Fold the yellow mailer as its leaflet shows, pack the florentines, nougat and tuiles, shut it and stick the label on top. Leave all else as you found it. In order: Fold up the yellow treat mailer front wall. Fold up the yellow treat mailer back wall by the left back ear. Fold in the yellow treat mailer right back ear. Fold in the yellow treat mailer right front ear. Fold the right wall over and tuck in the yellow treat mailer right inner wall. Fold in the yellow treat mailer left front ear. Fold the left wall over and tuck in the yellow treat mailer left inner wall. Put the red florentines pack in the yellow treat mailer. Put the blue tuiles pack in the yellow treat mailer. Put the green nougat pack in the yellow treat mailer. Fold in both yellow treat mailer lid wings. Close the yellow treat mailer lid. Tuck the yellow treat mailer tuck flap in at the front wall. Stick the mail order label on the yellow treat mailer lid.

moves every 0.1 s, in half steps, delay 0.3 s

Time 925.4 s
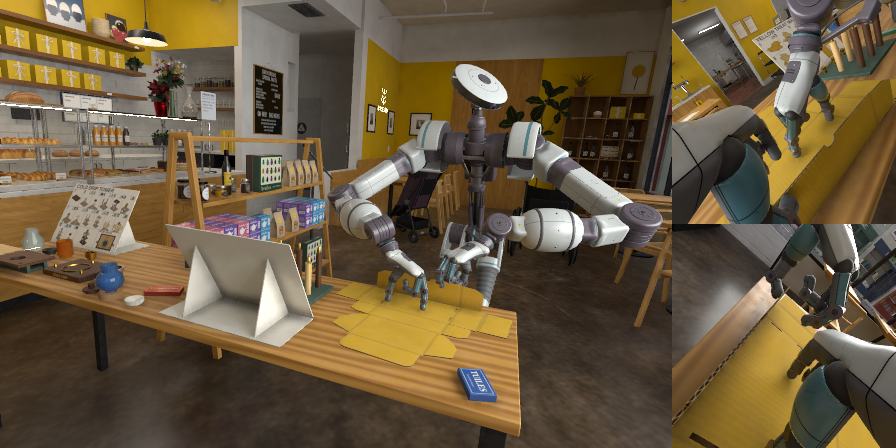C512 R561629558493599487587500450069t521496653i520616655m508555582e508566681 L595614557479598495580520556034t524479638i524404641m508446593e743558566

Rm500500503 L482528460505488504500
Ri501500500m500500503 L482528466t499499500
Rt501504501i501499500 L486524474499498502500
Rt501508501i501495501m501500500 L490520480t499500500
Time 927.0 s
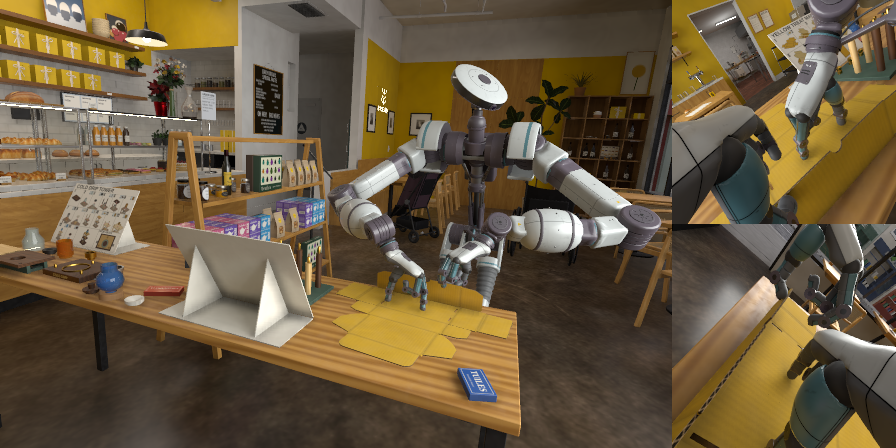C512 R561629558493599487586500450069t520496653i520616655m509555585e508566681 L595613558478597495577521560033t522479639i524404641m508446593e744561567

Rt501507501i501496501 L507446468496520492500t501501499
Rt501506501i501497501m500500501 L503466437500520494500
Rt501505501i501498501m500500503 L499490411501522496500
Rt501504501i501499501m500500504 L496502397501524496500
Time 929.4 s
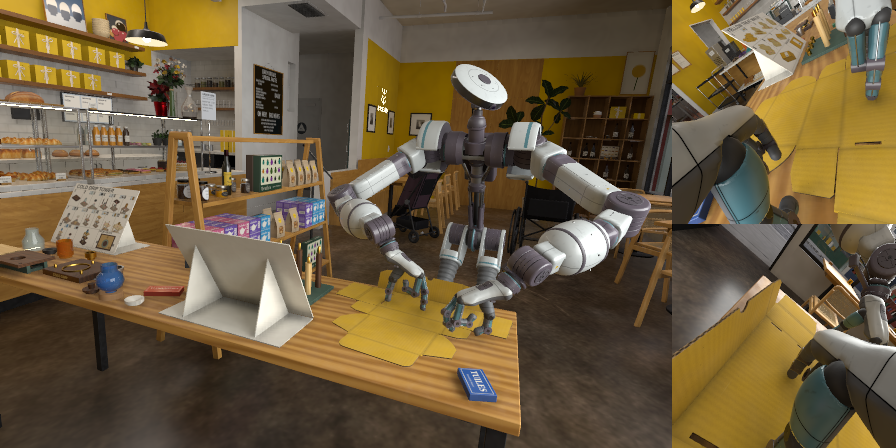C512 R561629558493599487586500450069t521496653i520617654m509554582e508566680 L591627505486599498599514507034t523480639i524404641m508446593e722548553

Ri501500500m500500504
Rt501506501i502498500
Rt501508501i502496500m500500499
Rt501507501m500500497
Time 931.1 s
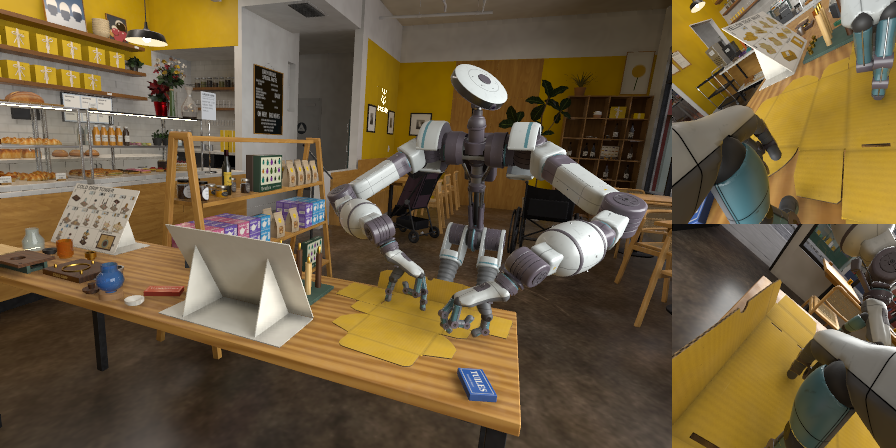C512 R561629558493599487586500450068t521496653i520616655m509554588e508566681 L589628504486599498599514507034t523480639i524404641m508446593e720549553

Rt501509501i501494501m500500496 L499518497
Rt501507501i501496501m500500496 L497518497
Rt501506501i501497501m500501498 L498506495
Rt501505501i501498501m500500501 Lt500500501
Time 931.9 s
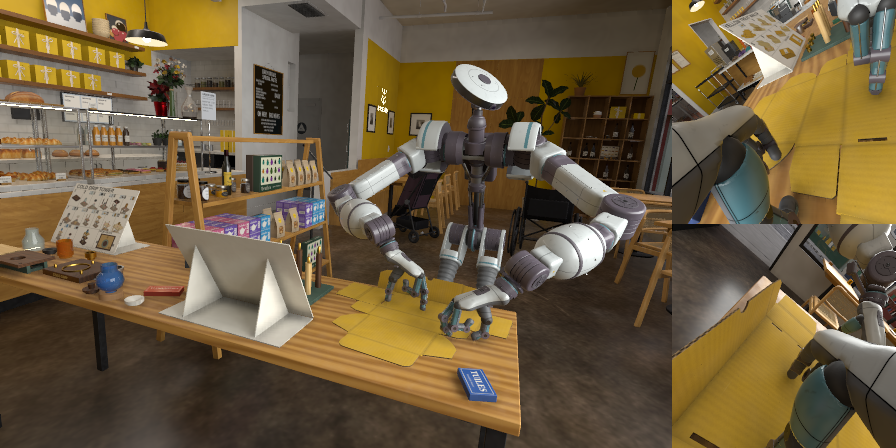C512 R561629558493599487586500450069t520496653i520616655m509555582e508566681 L589630504486599498599514507034t523480639i524404641m508446593e719550554

hold
Rt501508501i502496500m500500499 L497510497
Rm500500498 L494512498
Rm500500497 L492514499
Rt501507501i502496501 L487512502
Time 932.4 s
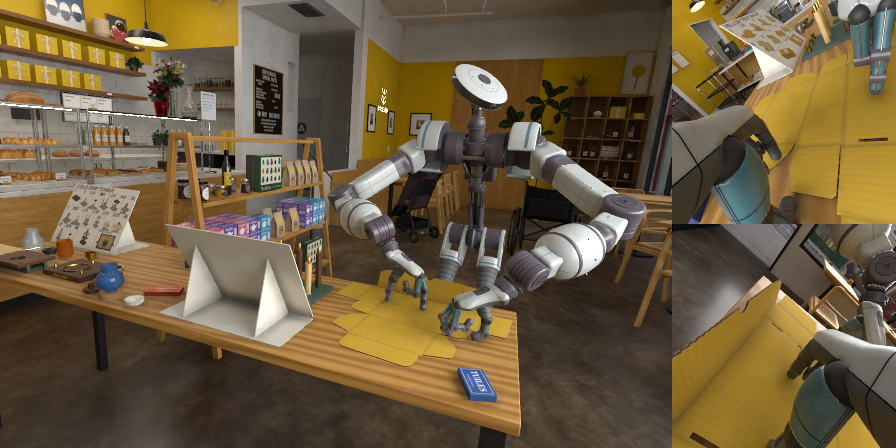C512 R561629558493599487586500450069t520496653i520616655m509555586e508566681 L589630504486599498599514507034t523480639i524404641m508446593e719550554

Rt501506501i501498501m500499500 L484510503t501500500
Rt501505501m500500502 L483510505
Rt501504501i501499501m500500503 L487510502
Rm500500504
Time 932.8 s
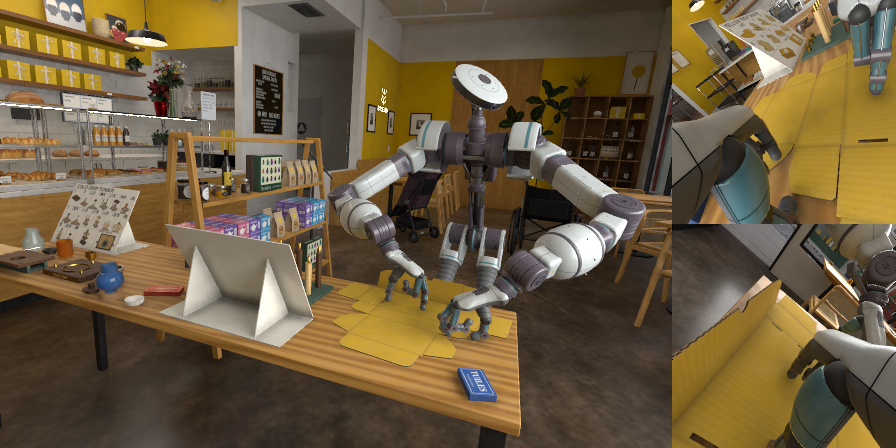C512 R561629558493599487586500450069t520496653i520617654m509555583e508566680 L589630504486599498599514508034t522479639i524404641m508446593e719550554

Ri502500500
Ri502500500m500500503 Lt502499500
Rt501506501i502498500m500500501
Rt501505501i501498501m500500499 Lt503499500
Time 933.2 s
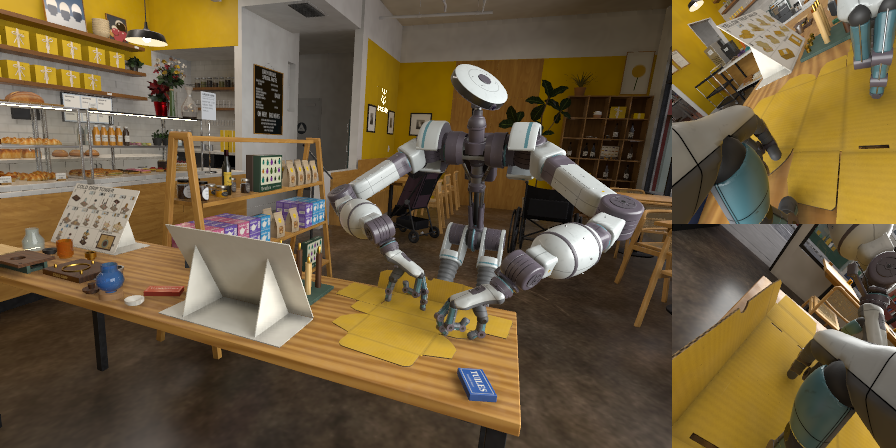C512 R561629558493599487586500450069t520496653i520616655m509554586e508566681 L587630505486599498599514507035t522480639i524404641m508446593e718550553

Ri501499501 L491510501
Rt501504501 L489510502
Ri501500500m500500501 L489506500
Rt501506501i502498500m500500501 L492502499t504498500
Rt501509501i502495500m500500498 L492496499
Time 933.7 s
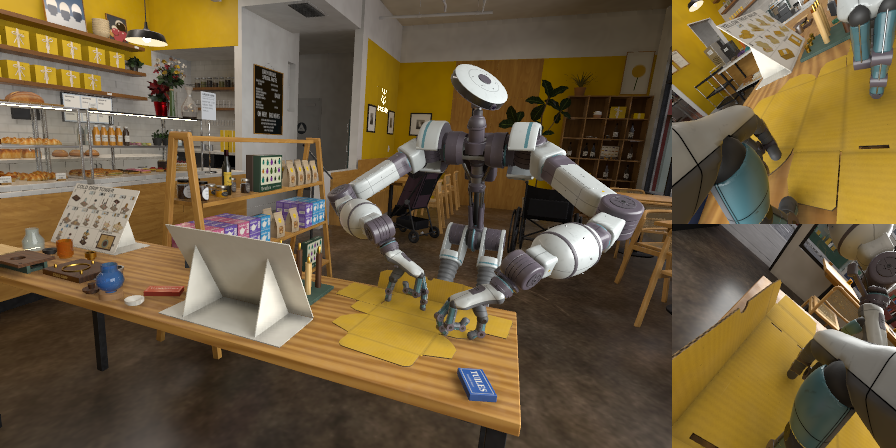C512 R561629558493599487586500450069t520496653i520616655m509554588e508566681 L587630505486599498599514507035t522480639i524404641m508446593e718550553

Ri502496501m500500496 L491488501
Rt501507501i501497501 L489480502t504497499
Rt501506501i501498501 L486476504
Rt501505501i501499501m500500501 L480470508t505496498
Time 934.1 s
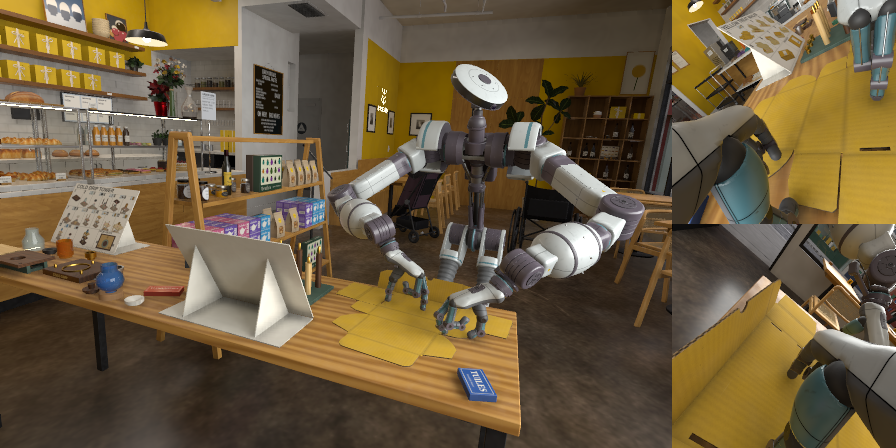C512 R561629558493599487586500450069t521496653i520616654m509554587e508566681 L587629505486599498599514507036t522481640i524404641m508446593e718550553

Rt501504501m500500502 L473466512503502499500t503498499i500502497
Ri501500500m500500503 L463468521501516496500t502497499i500502499m500500499e472482488
Rt501505501i502499500 L458478530503530492500t501495499i500504500m500500497e454486486
Rt501508501i502496500m500501500 L454486535501538490500m500500496
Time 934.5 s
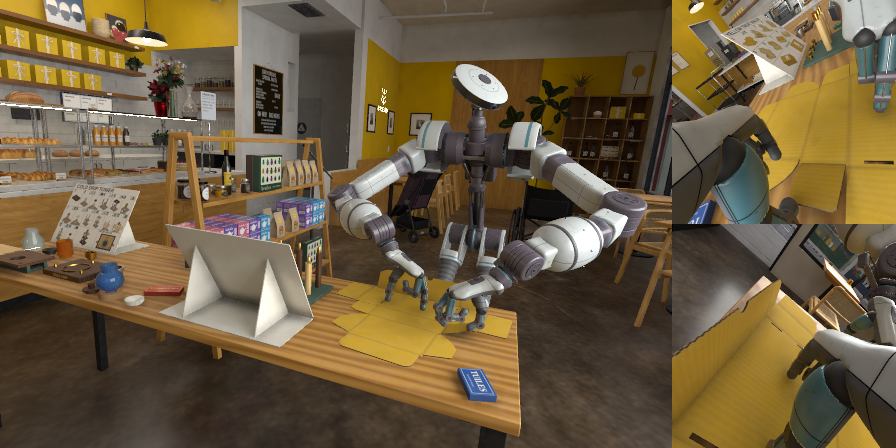C512 R561629558493599487586499450069t521496653i520616655m509554585e508566681 L585623506486599498599514507035t522480639i524404640m508446593e719548552

Rm500500498 L454498535502540488500
Rt501506501i501497501 L460514529501540490500t503495499i500502499m500500498
Ri501498501 L471530522501538492500t503495500m500500497
Rt501504501i501499501m500500501 L485540512500534494500t502495500i500502498
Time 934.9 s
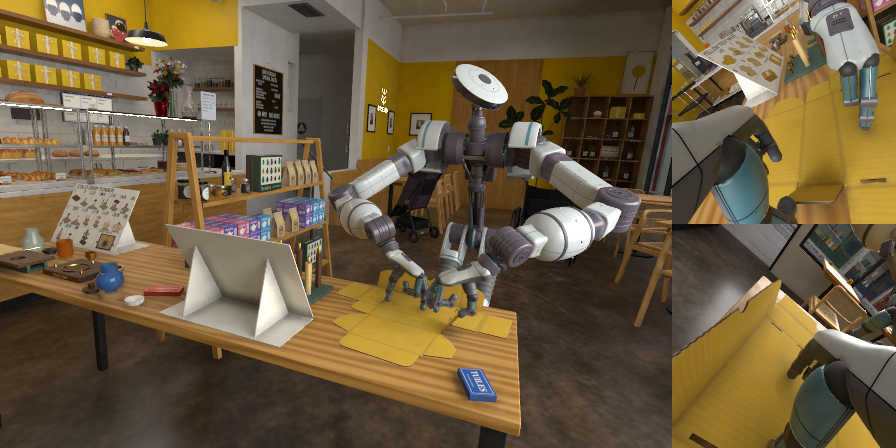C512 R561629558493599487586500450069t520496653i520616654m509555587e508566680 L579616512492600500599508486032t520479638i524408640m508445590e711544550

Rm500500502 L494546506499530496500t502495501i500503498m500500497
Rm500500503 L499550502499528496500t502497501i501503498
R496544499 L499526496499524497500m500500498
R496542501t501505501i501498501 L503512492499516497500t501493495i501506496
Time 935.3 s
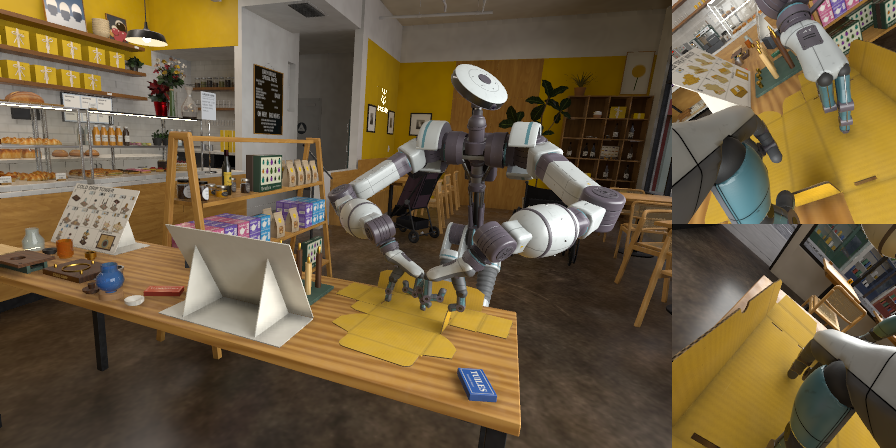C512 R561629558493599487586500449069t520497653i519617655m509554586e508566680 L576617516499600500592501462026t523474636i524411638m508445587e699544549

Rm500500499 L507508492m500500498
Rt501507501i502497501m500500498 L508506488t500491496i501507497
Rt501509501i502494501m500500496 L509506486i501505498m500500498e507492498
Rt501512501i502491501m500500496 L508508488t500494499i501505499
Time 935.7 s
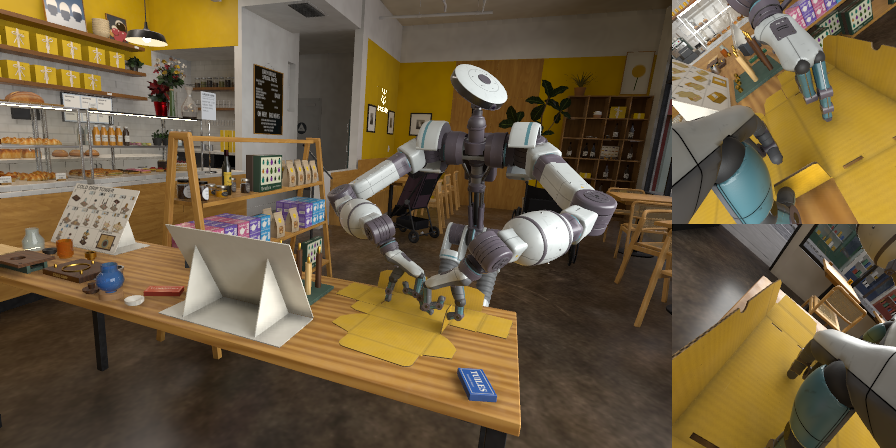C512 R561629558493599487586500450068t520496653i520616655m509554588e508566681 L577622516500600500586499449018t524469634i525416635m509445584e694547550

Rm500500496 L506506489t500495499i500505499
Rm500500496 L503506492t500494499i500505500
Rt501510502i502493501 Lt501494498i501505499
Rt501508501i502495500m500501498 L498506495t501493498i501506499
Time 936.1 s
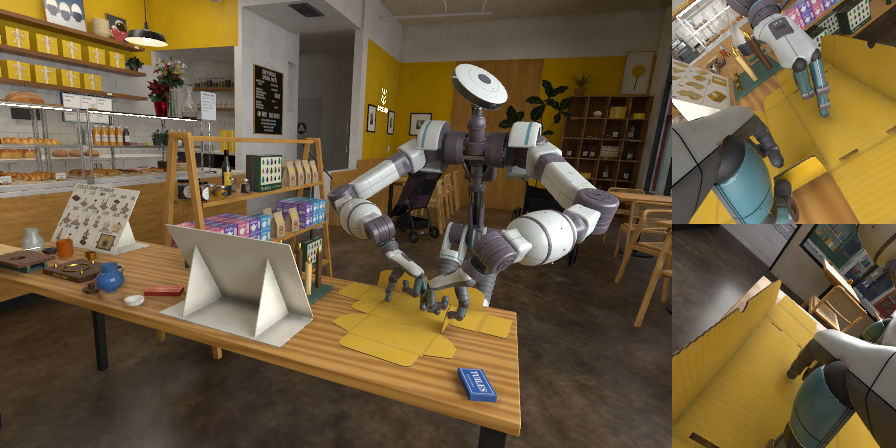C512 R561629558493599487586500450069t521496653i520616655m509554584e508565681 L579622515501600500586499449007t525461631i527422632m509445582e695546550

Rt501507501i501497500m500501500 Lt501494498i501505499m500499499
Rt501506501m500500502 Lt500495499i500504499
Ri501498501m500500503 Lt500493499i501506499
Rt501505501i501499501m500499504 Lt500492499i501506499m500500499
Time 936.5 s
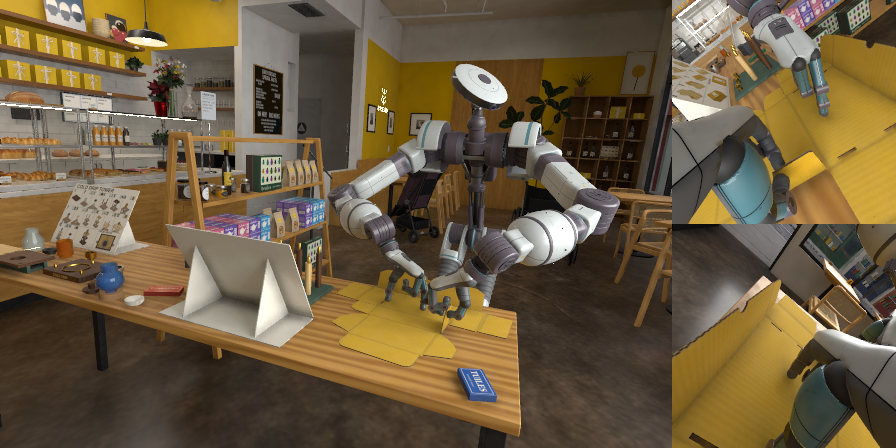C512 R561629558493599487586500450069t521496653i520616654m509555580e508565680 L580622514501600500586499449000t525455630i528429631m509445582e696546550

Rt501504501m500500504 L500502500500500500500t501491498i501508498
Rm500500504 L504498506499500502500t501490496i501509496
Ri501500500m500500504 L508494513497500503500t501489495i502511495m500500499
L511492518t502488494i503512494
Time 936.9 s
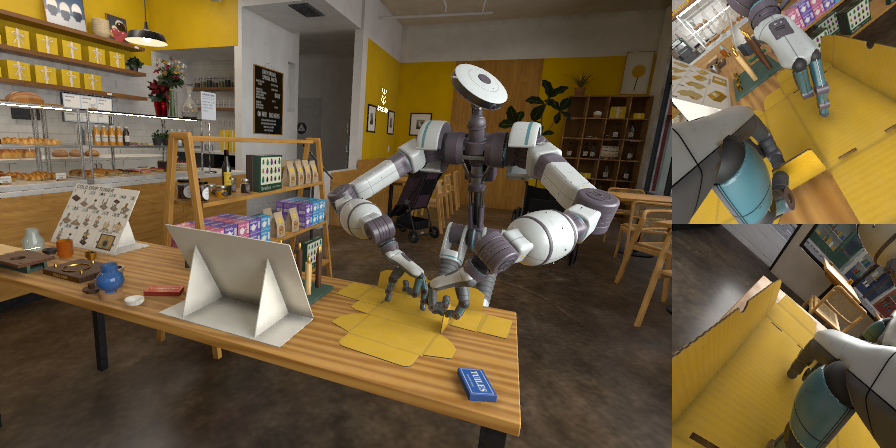C512 R561629558493599487586500450069t521496653i520617655m509554584e508565680 L579621514500600500586499449000t525451631i528431632m509445581e695546550

Ri501499500m500500502 L513492524495500502500i502513494m500500499
L515492529495500502500t502487494i501513493m500500499
Ri501500500 L520496533492500504500t503487494
Rm500500501 L520498534492502504500e552490501
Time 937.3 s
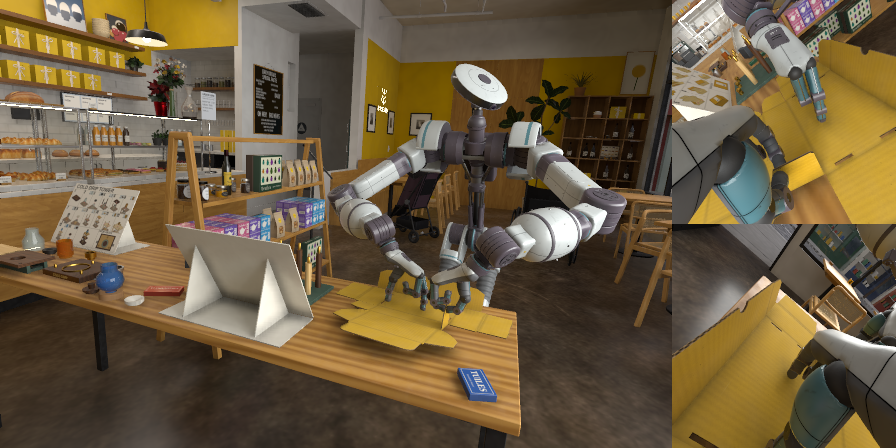C512 R561629558493599488586500450069t521496653i520617654m509554589e508565680 L581619517498600497586500449000t524451631i531432634m509445580e700545549

Rt501503500 L522504535494502504500e548492502
Rm500500501 L520510534497500503500
Rm500500501 L520516533495500502500
Rt501503501 L520520534495502502500
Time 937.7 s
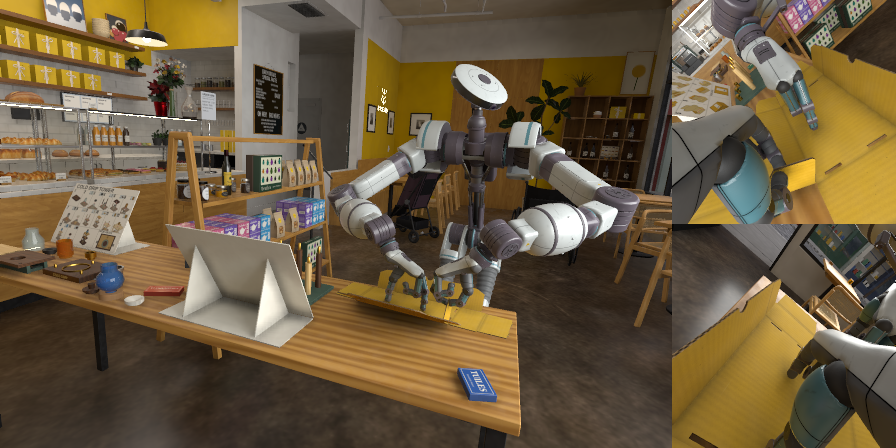C512 R561629558493599488586500450069t521496653i520617654m509554590e508566680 L584616523495599491586500449000t523450632i527432635m509445579e710544550

L519524532495500502500
L513528530497494503500
Rm500500501 L509530524497488503500
L505532523499482504500
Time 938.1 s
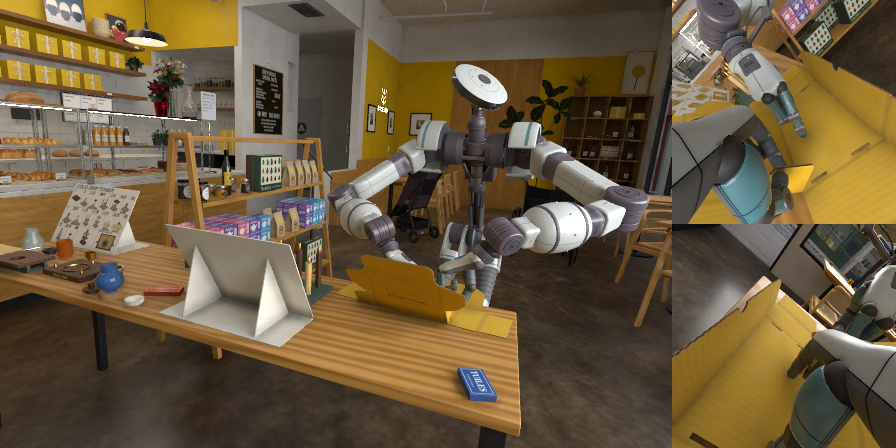C512 R561629558493599487586500450069t520496653i520617654m509554591e508566680 L588616530492599487586500449000t524451632i528432635m509445579e718543551

L500530519501476503500
L495528513505470504500
L490526509511468500500e505504504
L490526505517468495500e494504500
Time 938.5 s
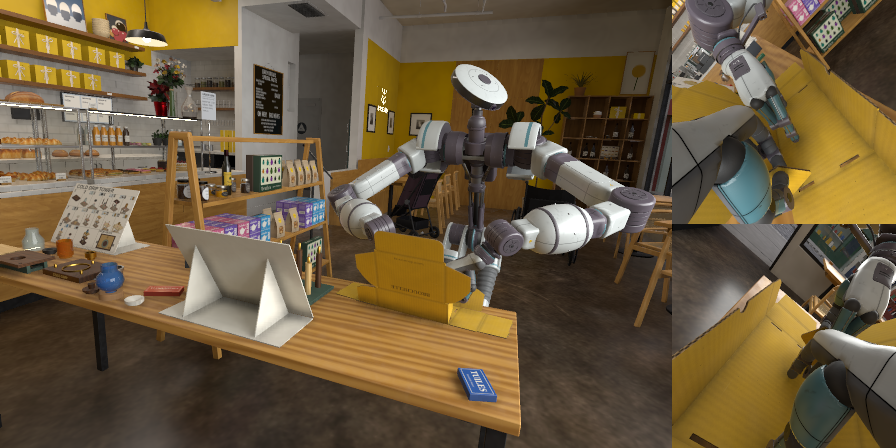C512 R561629558493599487586500450069t520496653i520617654m509554592e508566680 L590619535491598484591502458000t524451632i528432634m509445579e725544553

L487522500519472494500e484504497
L488520498520476492500
L489516494518482491500
L492516493518490491500
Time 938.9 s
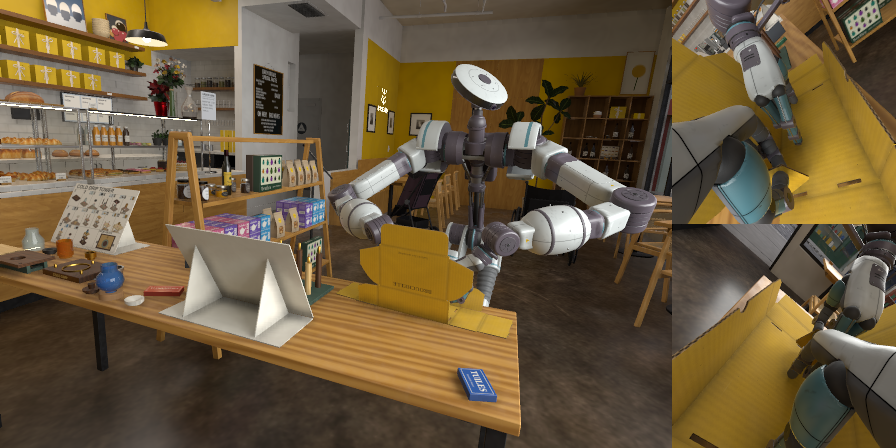C512 R561629558493599487586500450069t520496653i520617654m509554592e508566680 L589621538494599489598503479000t524451632i528432634m509445579e726544553

L494516494513496494500
hold
hold
hold
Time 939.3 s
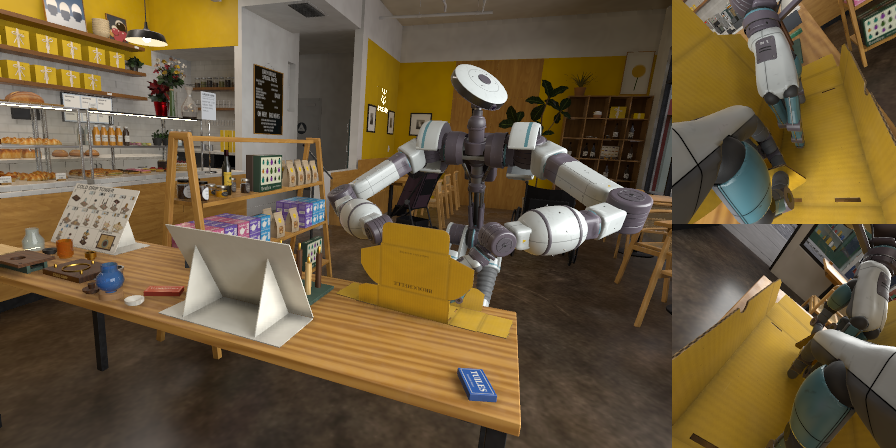C512 R561629558493599487586500450069t520496653i520617654m509554592e508566680 L588621539500600500599500490000t525451632i528432634m509445579e723545552

L498518495
L498524495
L499528496
L500528494
hold
R496544499 L500524489503500497500
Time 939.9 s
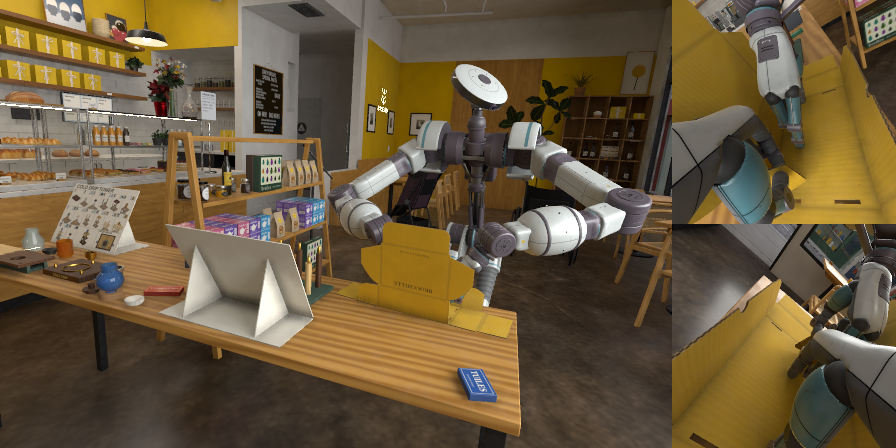C512 R561629558493599487586500450069t520496653i520617654m509554592e508566680 L587621539500600501599500490000t525451632i528432634m509445579e722545552

hold
L500524489
hold
R496538499i502500501
